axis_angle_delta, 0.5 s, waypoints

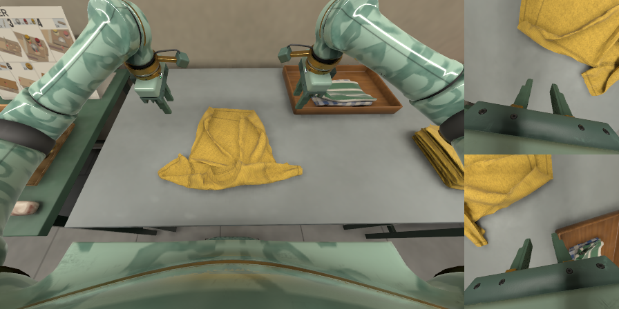R 556 -207 941, 19 -1 -98, 98 -1 19, 40. L 537 195 938, 18 0 -98, -98 0 -18, 36. Base. Head 0 60. Camera 168 0 1272, 50 0 -87, 0 -100 0

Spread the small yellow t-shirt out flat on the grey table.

right position: -4.9 0.0 -0.6; rotation: 0.00 0.99 0.14 4.2
left position: -12.0 -5.5 -3.2; rotation: -0.06 0.87 0.50 9.6; gripper: 3.3
base: 0.0 0.0 0.0
